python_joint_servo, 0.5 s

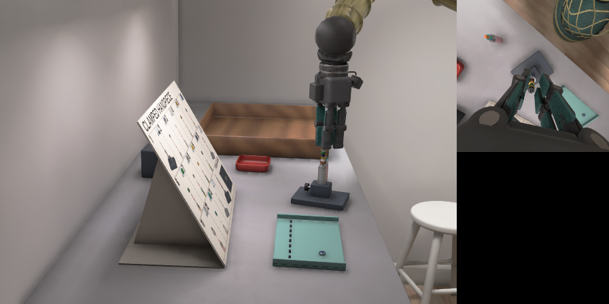R joints 135 60 37 127 -79 -69 -130, 576 -317 150, 0 -1 -100, -8 100 -1, 19. Torso joints 644. Camera 1080 919 497, -21 -94 -28, -98 21 2
arm.servo_j([2.358, 1.048, 0.653, 2.211, -1.386, -1.210, -2.267])
arm.gripper.move(0.019)
torso.move(0.644)

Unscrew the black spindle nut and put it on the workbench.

arm.servo_j([2.386, 0.992, 0.606, 2.208, -1.364, -1.156, -1.257])
torso.move(0.645)
